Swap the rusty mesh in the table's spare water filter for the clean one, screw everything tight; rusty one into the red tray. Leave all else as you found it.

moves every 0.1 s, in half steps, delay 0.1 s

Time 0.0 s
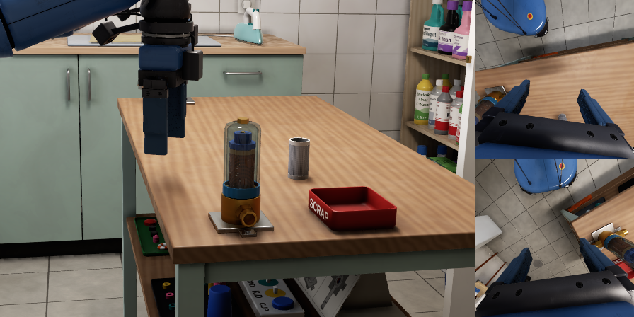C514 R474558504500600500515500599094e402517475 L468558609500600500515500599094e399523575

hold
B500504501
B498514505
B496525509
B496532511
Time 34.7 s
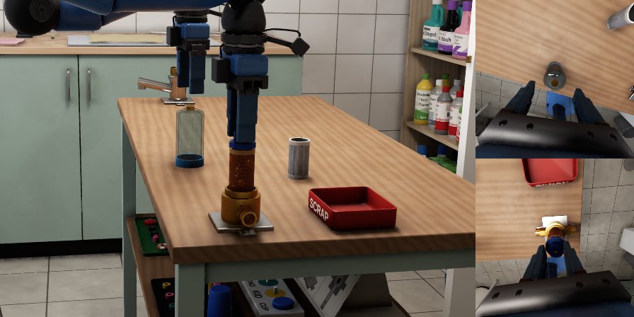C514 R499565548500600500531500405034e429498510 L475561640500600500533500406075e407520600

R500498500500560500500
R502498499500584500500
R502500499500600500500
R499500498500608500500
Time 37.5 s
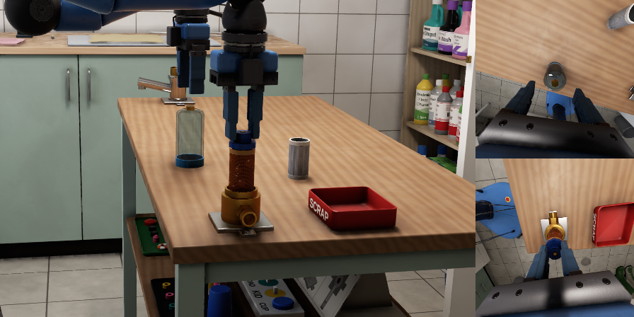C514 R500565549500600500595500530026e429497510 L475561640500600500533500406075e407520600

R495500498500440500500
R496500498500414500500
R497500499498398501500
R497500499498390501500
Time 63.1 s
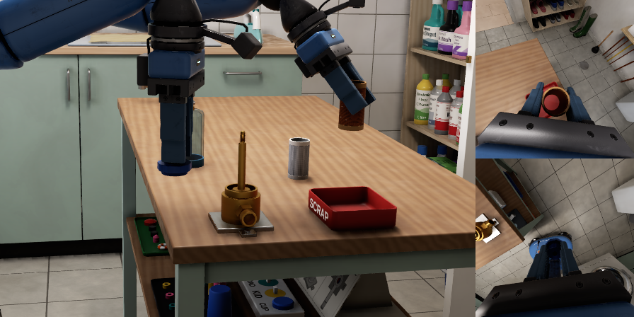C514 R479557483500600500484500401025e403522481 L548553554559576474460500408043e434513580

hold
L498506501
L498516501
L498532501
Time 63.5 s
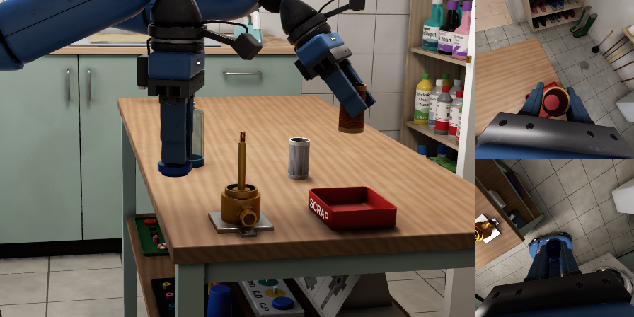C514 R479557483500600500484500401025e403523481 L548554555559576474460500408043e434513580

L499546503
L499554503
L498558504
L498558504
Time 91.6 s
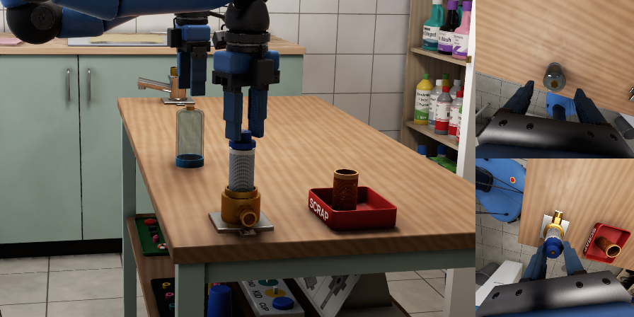C514 R501564548500600500564500577034e430501510 L475562640500600500534500406079e408524600

R500500500500390500500
R497500499500392500500
R497498499500390500500
R500498500500390500500
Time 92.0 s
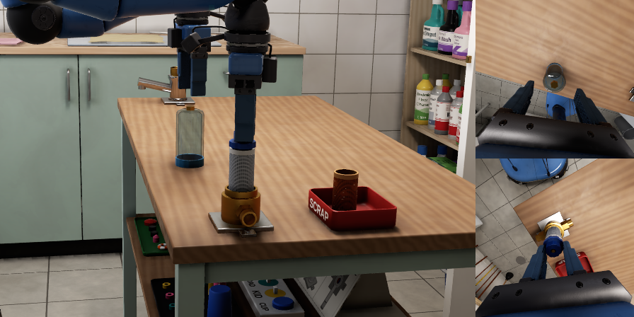C514 R501565548500600500496500600034e430501510 L475562640500600500534500406079e408524600

R500498500500390500500
R500500500500392500500
R500500500500392500500
R500500500500390500500
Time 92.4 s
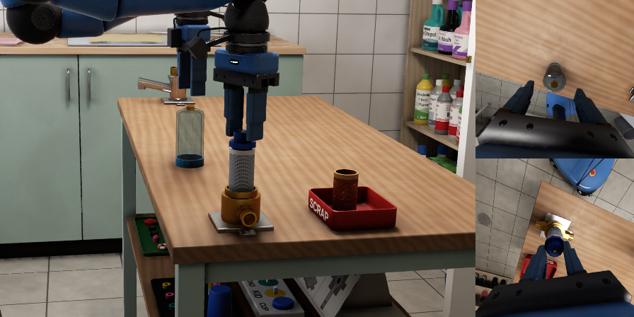C514 R501565548500600500423500564034e430501510 L475562640500600500534500406079e408524600

R500500500500390500500
R500498500500390500500
R500498500499392498500
R499500498499408498500
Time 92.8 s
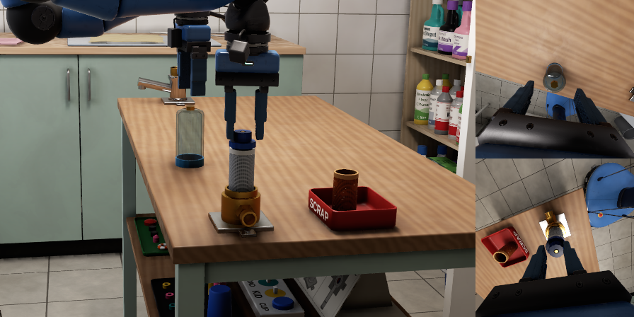C514 R501564548500600500401500486034e430501510 L475562640500600500534500406079e408524600

R499500498500428500480
R500500500500458500500 L500500500
R500500500500484500500
hold
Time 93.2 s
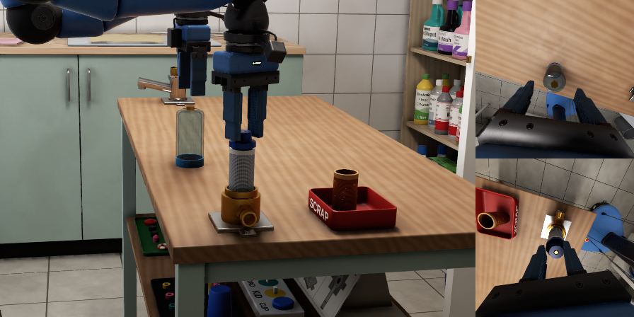C514 R501565548500600500422500437034e430501510 L475562640500600500534500406079e408524600

R505498504501506497500
R505498504500532500500
R505498504502560499500
R504498502501586497500
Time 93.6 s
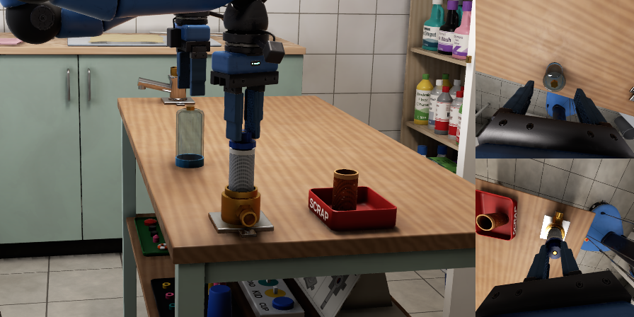C514 R500565548499600500417499444025e430501510 L475562639500600500534500406079e408524600

R505498504499604498500
R505498504499610498500
R505498504501610497500
R505498504501612497500
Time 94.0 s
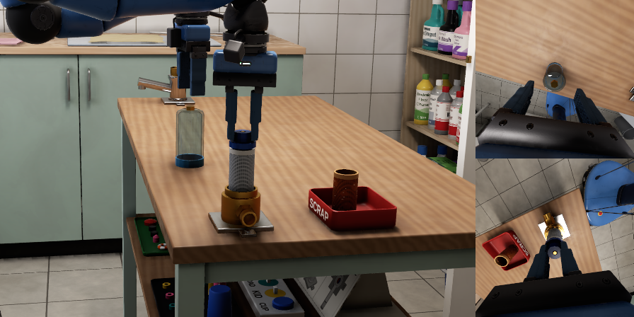C514 R500565548499600500401499512025e430501510 L475562639500600500534500406079e408524600

R505498504501612497500
R506498503501612497500
R506498503499612498500
R506498503499612498500
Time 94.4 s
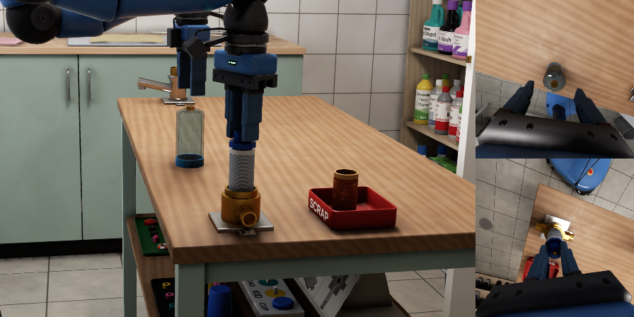C514 R500565548499600500443499582025e430501510 L475562639500600500534500406079e408524600

R506498503499612498500
R506498503499612498500
R506498503499612498500
R506498503499612498500
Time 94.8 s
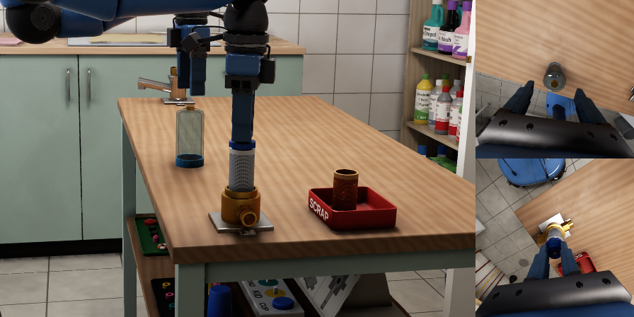C514 R500565548499600500522500598025e430501510 L475562640500600500534500406079e408524600

R506498503499612498500
R505498502499612498500
R505498502497612499500
R505498502497612499500
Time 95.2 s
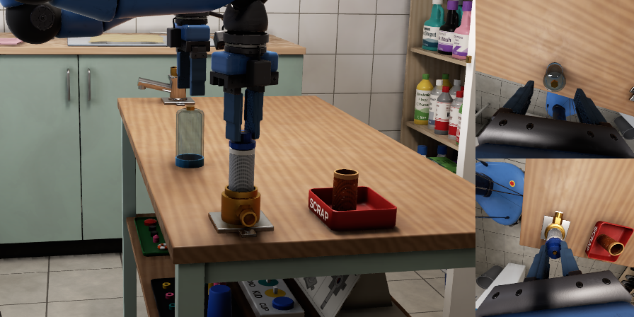C514 R500565548500600501587500549025e430501510 L475562640500600500534500406079e408524600

R505498502499612498500
R505498502499612498500
R505498502499608498500
R505498502499596498500
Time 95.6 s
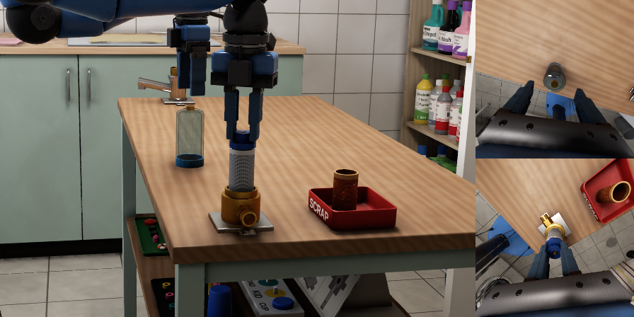C514 R500565548500600500595500468025e430501510 L475562640500600500534500406079e408524600

R504498502500576500500
R504498502500544500500
hold
hold
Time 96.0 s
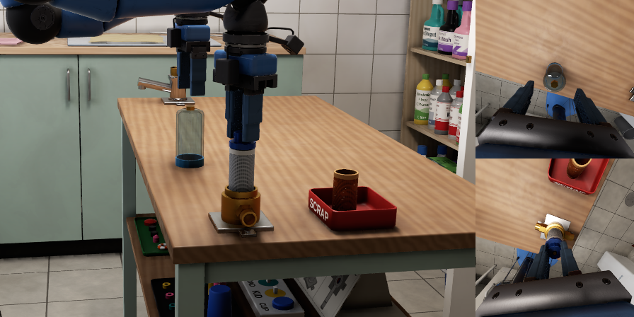C514 R500565548500600500564500423025e430501510 L475562640500600500534500406079e408524600

R500500500500500500500
hold
hold
hold
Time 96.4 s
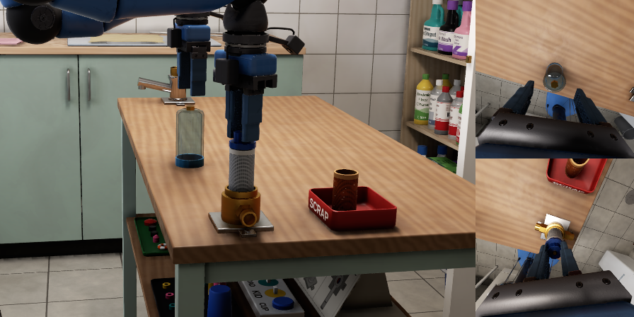C514 R500565548500600500564500423025e430501510 L475562640500600500534500406079e408524600

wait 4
R500500500500500500510
R503498501500502500509 L500504500
R504498502500504500500 L500510500500500500497
L500520500
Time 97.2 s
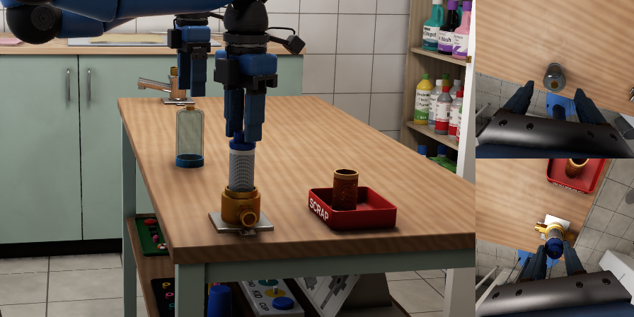C514 R500565548500600500563500422035e430501510 L475563640500600500534500406079e408524600

R500500500500494500500 L500530500
R500500500500468500500 L500538500
R499500498500440500500 L498544501
R499500498500416500500 L498548501
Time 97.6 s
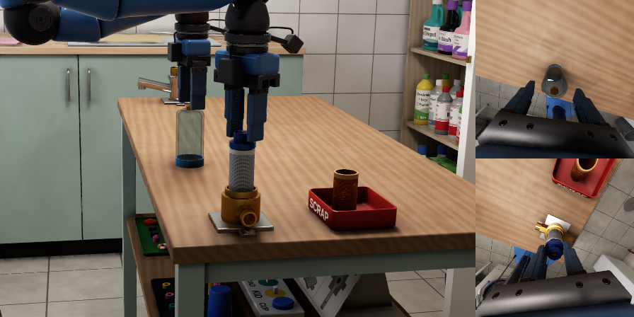C514 R501565548500600500575500434034e430501510 L475570640500600500534500406076e407524600

R500500500500400500500 L500550500
R500500500500392500500 L500550500
R498500501500390500500 L499550498
R498500501500390500500 L499542498
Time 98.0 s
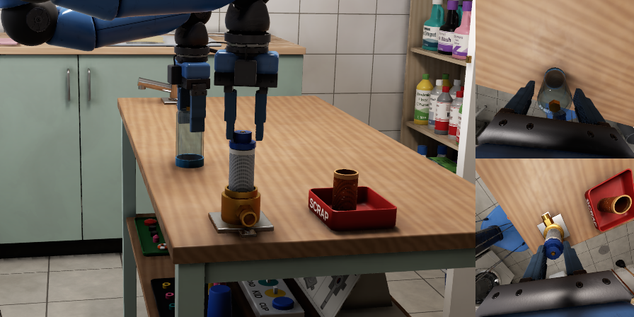C514 R501565548500600500600500504034e430501510 L475581640500600500534500406076e406524599

R500498500500390500500 L500534500500500500495
R501498497500392500500 L500522500
R501500497500392500500 L500510500500500500481
R500500500500390500500
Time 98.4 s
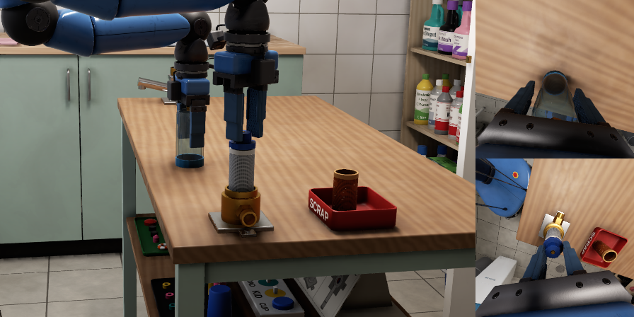C514 R501565548500600500556500583034e430501510 L475588640500600500534500406076e407524599

R500500500500390500500 L500500500500500500469
R498500501500390500500
R498500501500390500500
R500498500500390500500
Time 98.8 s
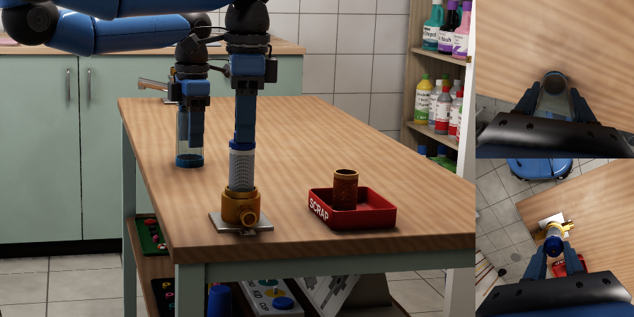C514 R501565548500600500475500597034e430501510 L475588640500600500534500406057e407524599

R500498500500392500500
R500500500500390500500
R499500498500390500500
R499498498500390500500
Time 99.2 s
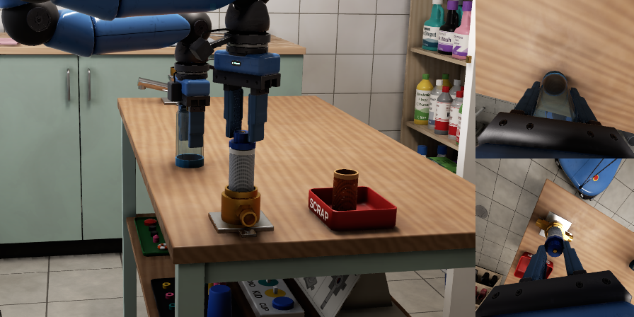C514 R501565548500600500412500547034e430501510 L475588640500600500534500406057e407524599

R500500500500390500500 L500498500
R498500501500390500500 L500494500
R498500501500394500500 L500486500
R500500500500408500500 L500476500
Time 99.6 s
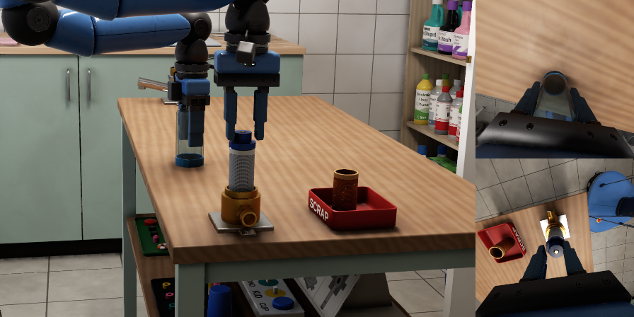C514 R501565548500600500403500476034e430501510 L475588640500600500534500406057e407524599

R500498500499428498480 L500468500
R502498499499458498500 L499460498
R502498499500484500500 L499456498
L500460500
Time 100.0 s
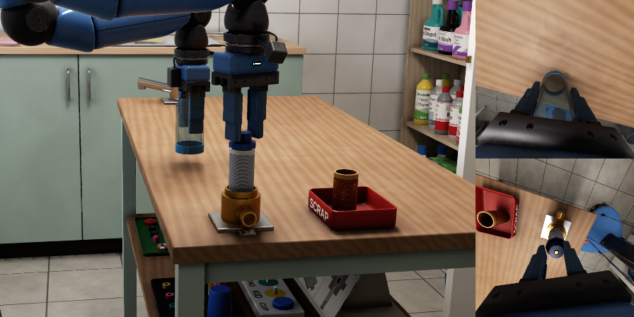C514 R501565548500600500423500436034e430501511 L475580640500600500534500406057e406524599

R504500502502506499500 L501468502
R505500502501528497500 L501478502
R505500502501552497500 L503486501
R504500502502576499500
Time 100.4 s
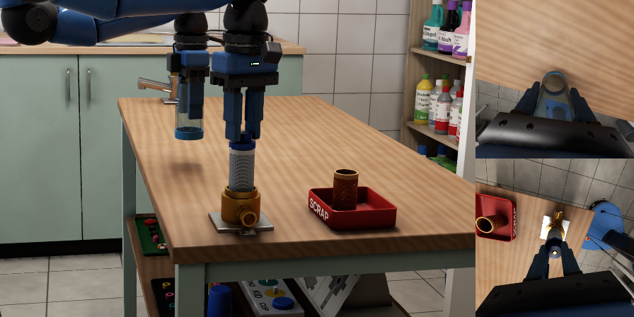C514 R500565548500600499415499447026e430501510 L475574640500600500534500406057e407524599

R504500502501594497500
R505500502501604497500 L500500500
R505500502501606497500
R506500503501606497500
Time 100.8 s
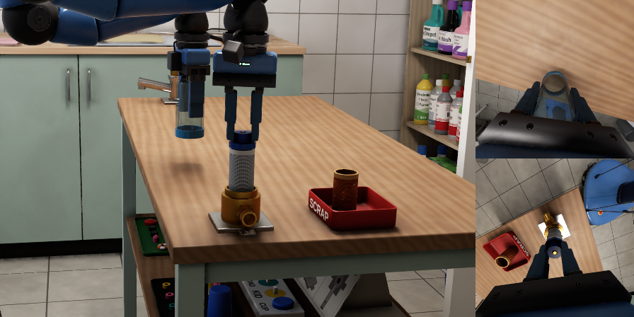C514 R500565548499600500401499514026e430501510 L475573640500600500534500406057e407524599

R506500503501606497500
R506500503501606497500
R505500502499606498500
R505500502499606498500
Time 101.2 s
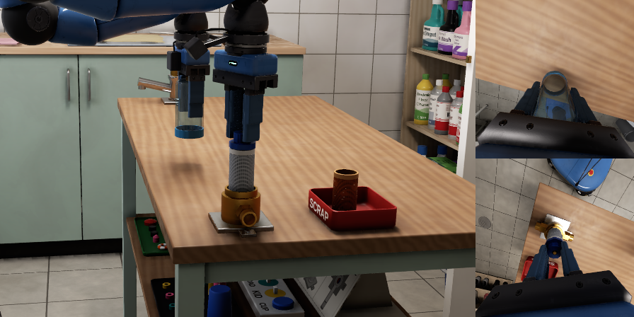C514 R500565548499600500449499586026e430501510 L475573640500600500534500406057e407524599

R505500502499606498500
R506500503499606498500
R506500503499604498500
R505500502499604498500
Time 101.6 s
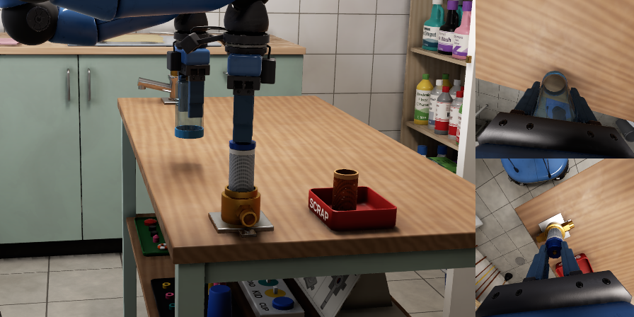C514 R500565548499600500524500597026e430501510 L475573640500600500534500406057e407524599

R505500502499602498500
R504500502499588498500
R505500504499566498500
R505500504499536498500
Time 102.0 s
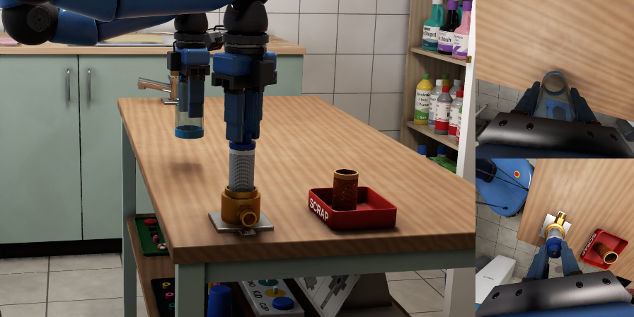C514 R500565548500600500574500567026e430501510 L475573640500600500534500406057e407524599

hold
hold
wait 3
L504500502
hold
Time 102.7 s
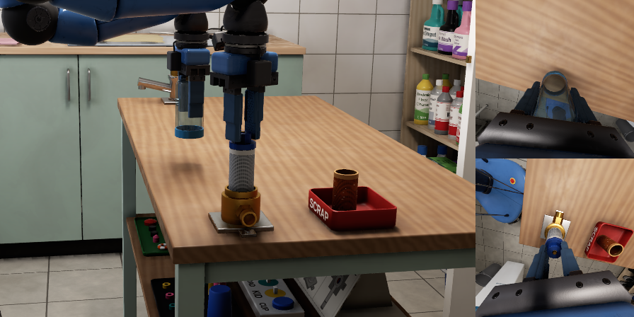C514 R500565548500600500580500560026e430501510 L475573640500600500534500406057e407524599

hold
hold
R505500504500510500500
R505500504500518500500
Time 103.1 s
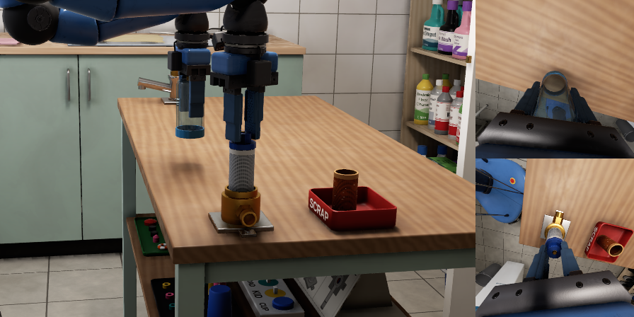C514 R500565548500600500581500559026e430501510 L475573640500600500534500406057e407524599

R505500504500520500500
R505500504500518500500
R505500504500518500500
R505500504500520500500
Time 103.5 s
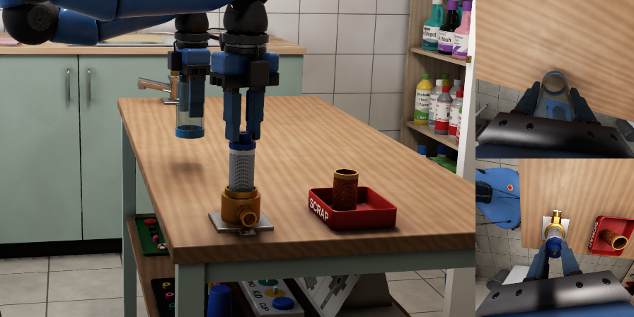C514 R500565548500600500589500546026e430501510 L475573640500600500534500406057e407524599

R505500504502520499500
R505500504502520499500
R505500504500520500500
R505500504500520500500
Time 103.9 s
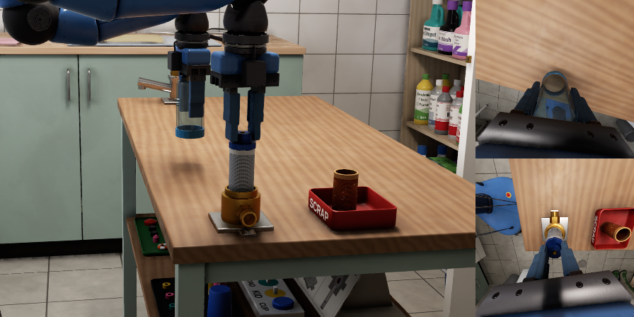C514 R500565548500600500594500535026e430501510 L475573640500600500534500406057e407524599

R505500504502520499500
R505500504502520499500
R505500504502520499500
R505500504501520497500
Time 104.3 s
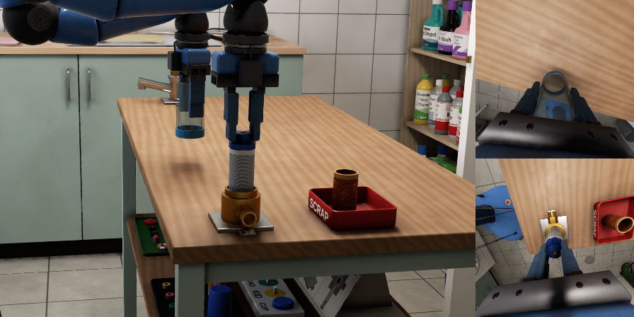C514 R500565548499600500598501521026e430501510 L475573640500600500534500406057e407524599

R505500504501520497500
R505500504502518499500
R506500503502514499500
R506498503501510497500
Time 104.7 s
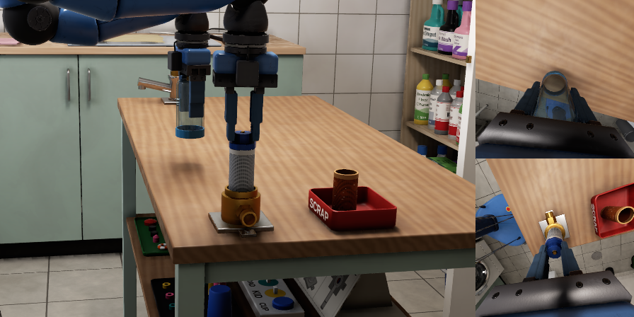C514 R500565548499600500600501508026e430501510 L475573640500600500534500406057e407524599

R505498504501508497500
R505498504502508499500
R505498504502508499500 L500500500
R505498504501508497500
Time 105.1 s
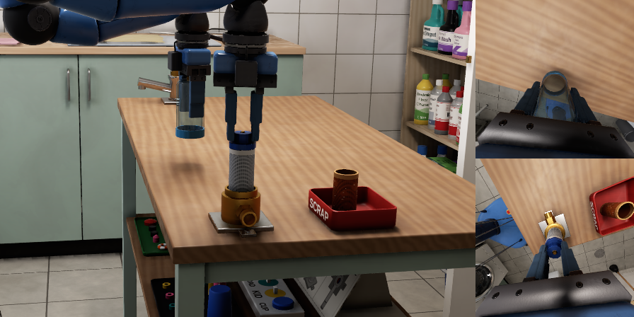C514 R500565548500600500600500503026e430501510 L475573640500600500534500406057e407524599

R505498504502512499500
R506498503502516499500
R506498503501518497500
R505498504502520499500
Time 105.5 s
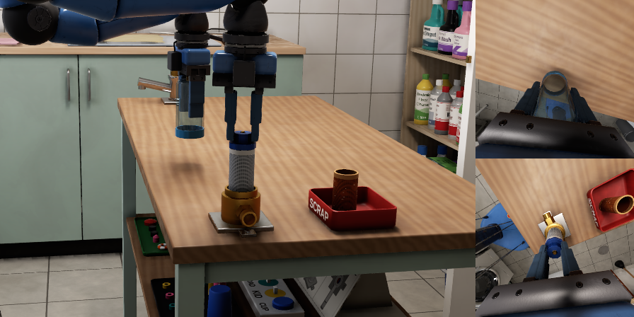C514 R500565548500600500600500492026e430501510 L475573640500600500534500406057e407524599

R505498504502516499500
R505498504502510499500
R505498504502508499500
R505498504502506499500
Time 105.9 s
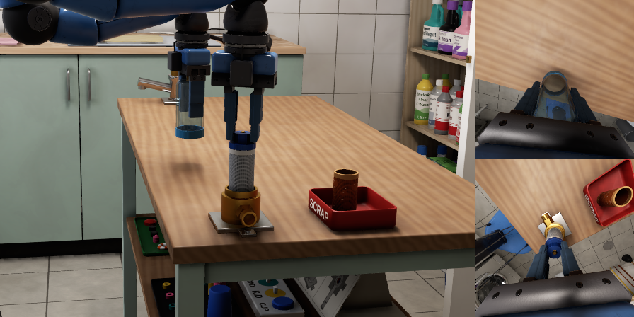C514 R500565548500600500599500484026e430501510 L475573640500600500534500406057e407524599

R506498503502506499500
R506498503502508499500
R506498503501514497500
R505498504499518498500
